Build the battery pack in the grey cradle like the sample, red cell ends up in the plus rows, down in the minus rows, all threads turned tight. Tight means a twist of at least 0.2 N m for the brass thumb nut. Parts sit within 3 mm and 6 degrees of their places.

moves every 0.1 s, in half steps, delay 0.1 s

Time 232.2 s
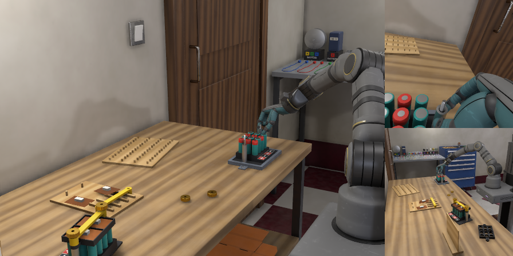C518 R554626628455586477452498588003t514528604i514549605m506538553e606558546

R497516500
R498508499
hold
hold
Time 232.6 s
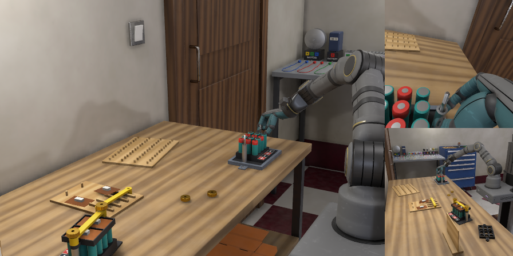C518 R554629629455586478452498588003t514528604i514549605m506538553e606560547

hold
Rt500505499i500495499
Rt500499500i500499500
Ri500501500
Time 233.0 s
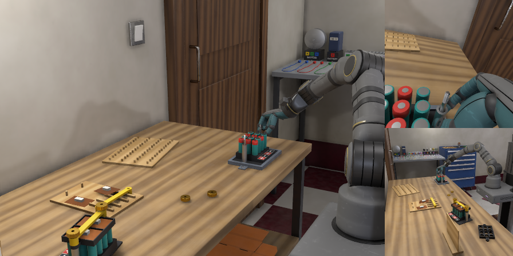C518 R554629628455586478452498588003t514528604i514550605m506538553e606560547

R500498500t500498500i500501500
R502488501t500498500i500502500
R505476504t500498500i500503500
R506464505
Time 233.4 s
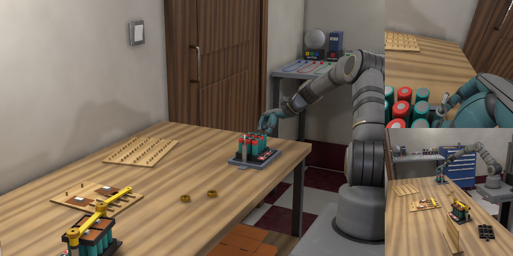C518 R554628629455586478452498588007t513525604i513552605m506538553e606559547

R509460505t500499500i500503500m500500502
R506460502t500499500m500500505
R504466501
R500478500t500499500i500501500m499500505
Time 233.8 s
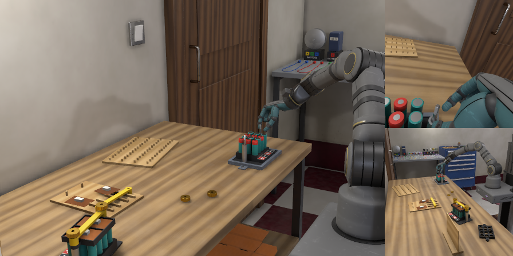C518 R555621629455586478452498588010t513524604i513555605m506537556e605558545

R499488502i499501500
hold
Rm500500502
hold
R500496500t500497500i500503500
R500478500t500491500i500508500m500500501
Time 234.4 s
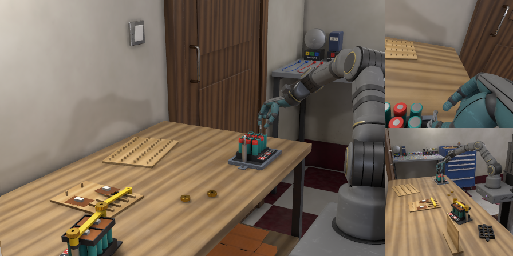C518 R555619629455586478452498588011t513523604i513556605m505537561e605557545

R500458500t500486500i500513500m500500501
R498446499t500483500i500517500
R500448500t500481500i500518500
R499464502t500482500i500517500
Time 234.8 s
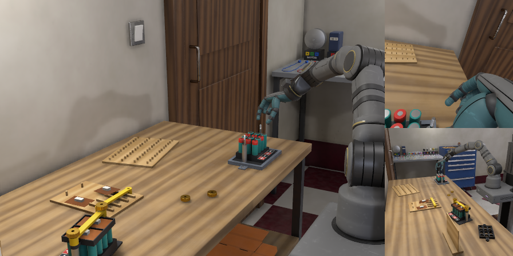C518 R555613629455586478452498588029t513511604i513568606m505537562e604555543

Ri500512499
Ri500506499
hold
hold
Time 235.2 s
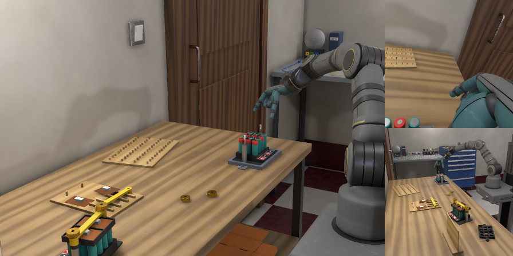C518 R555609629455586478452498588056t513493604i513586605m505537562e604555543

B502503500
B506511500
B513523500
R495498496500500500500 B520535500
B526545500
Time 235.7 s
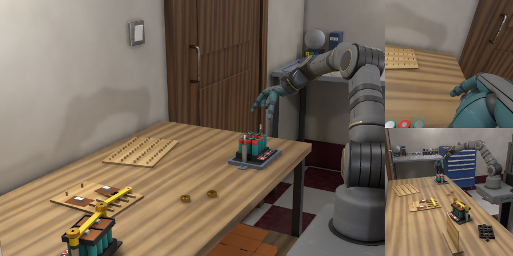C518 R552609627455586477452498588056t513493604i513586605m505537562e600555540

B531552500
B533556500
B533557500
B532555500
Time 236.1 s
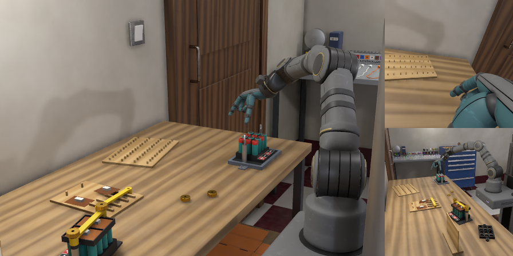C518 R531609616455586477452498588056t513493604i513586605m505537562e579554529

B529550500
B525543500
B519533500
B512521500
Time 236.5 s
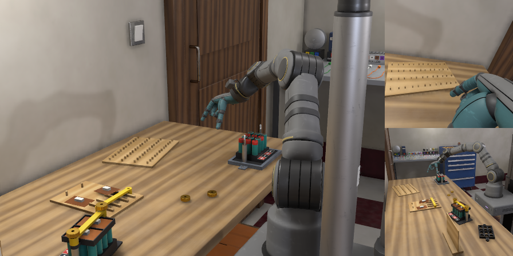C518 R509609605455586478452498588056t513493604i513586605m505537562e558554518

hold
hold
R503500503
hold
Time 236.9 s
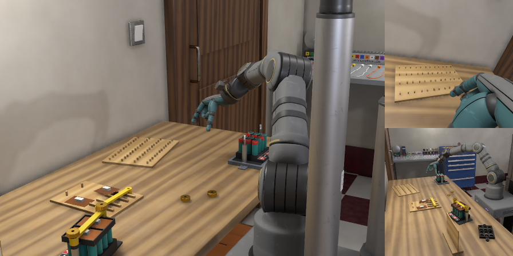C518 R504609602455586478452498588056t513493604i513586605m505537562e553554515

hold
hold
R497498497500498500500
R486494482501490498500
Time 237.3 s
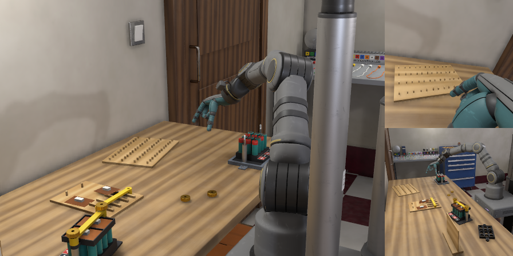C518 R504609602455586477452498588056t513493604i513586605m505537562e553555515

R469486462503476497500
R448478435504460495500
R431472415505446494500
R420472400507438492500
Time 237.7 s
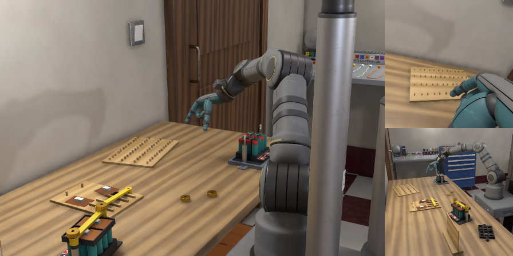C518 R500607596459587474442497581056t513493604i513586605m505537562e552553514

R414476395508434491500
R416484392507434492500
R418492391508434494500
R419496389510434495500
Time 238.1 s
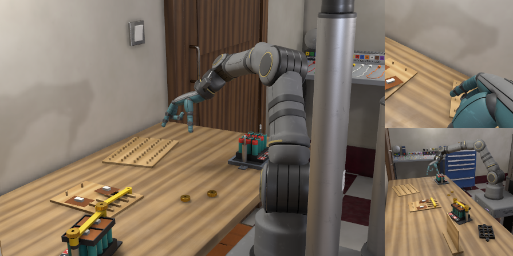C518 R485603576477591464413498550056t513493604i513586605m505537562e548550510

R420498388510432495500
R423498387508432497500
R426498387510434498500
R429498384510434501500
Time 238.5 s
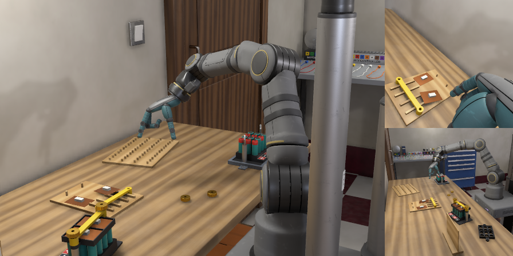C518 R472603556495593464401498511056t513493604i513586605m505537562e543548508

R430498383510434501500
R434500381509434502500
R435500380509434502500
R441500376510434504500
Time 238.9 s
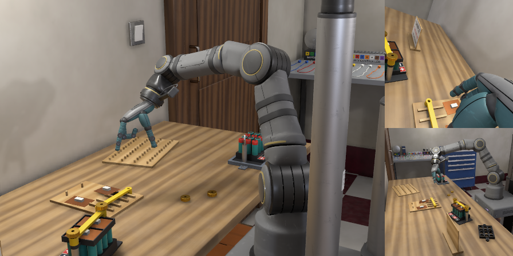C518 R461602538506595470403498476056t513493604i513586605m505537562e538548507

R442498375509434505500
R446498373509434505500e462508498
R449498373508434507500
R453500371508434507500
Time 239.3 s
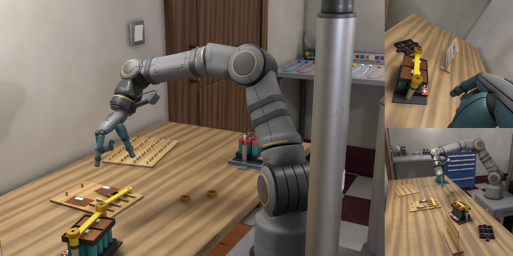C518 R450603514515597481424499435056t513493604i513586605m505537562e531548506

R456500371508434509500
R459500368505434510500
R461498368505434510500
R464498365502434510500
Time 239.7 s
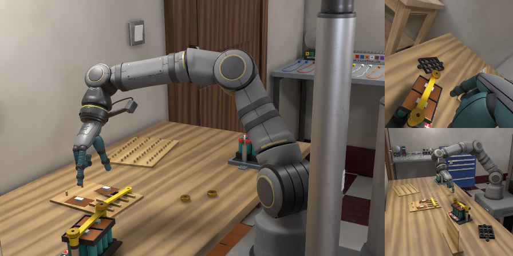C518 R444603494515598491451499413056t513493604i513586605m505537562e522551505

R467498365504434511500
R470500365501434511500
R471504366501434511500
R473518370499438510500
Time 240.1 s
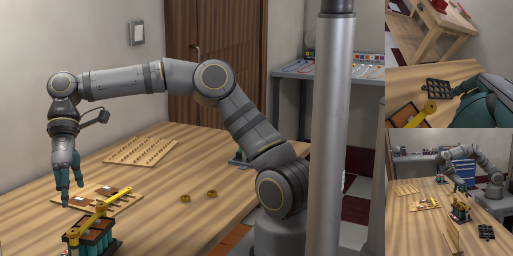C518 R437603467511599499495499400056t513493604i513586605m505537562e510555500

R476534375499442510500
R480554392498448509500
R485568407498456509500
R488576420496462507500
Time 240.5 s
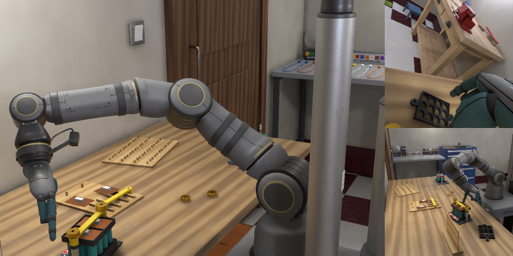C518 R433608448506600501526500403056t513493604i513586605m505537562e496564491

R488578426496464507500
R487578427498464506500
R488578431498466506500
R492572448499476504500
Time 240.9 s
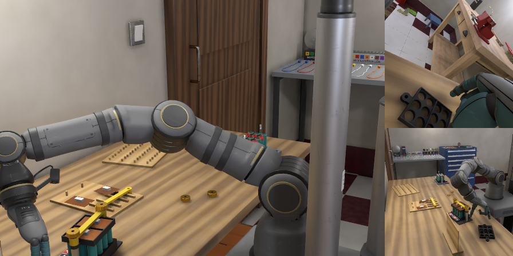C518 R430621434502600500548499412056t513493604i513586605m505537562e487573482

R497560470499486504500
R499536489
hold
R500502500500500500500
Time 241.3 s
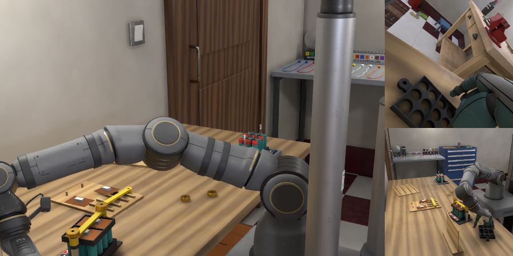C518 R429633427500600500558500418056t513493604i513586605m505537562e484580477

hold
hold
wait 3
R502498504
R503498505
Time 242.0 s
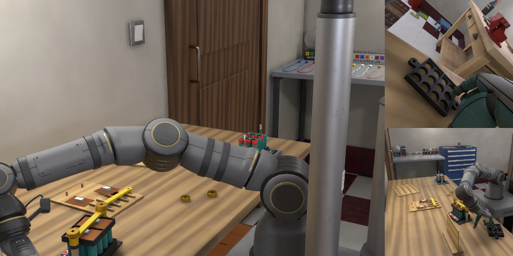C518 R429633427500600500558500418056t513493604i513586605m505537562e483580476

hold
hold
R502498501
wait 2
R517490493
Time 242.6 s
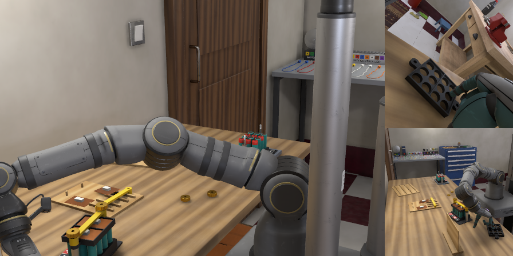C518 R429633427500600500558500418056t513493604i513586605m505537562e484580477

R531480482500498500500
R553476470
R564482463
R555502471
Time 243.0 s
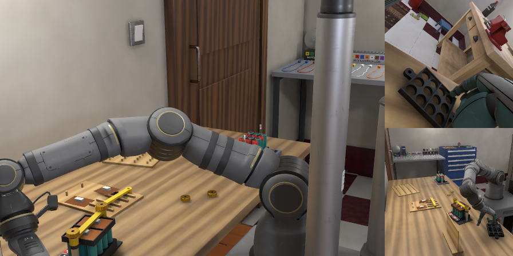C518 R435630424500600500558500419056t513493604i513586605m505537562e486576479

R532518485
R511520496
R503512500
hold
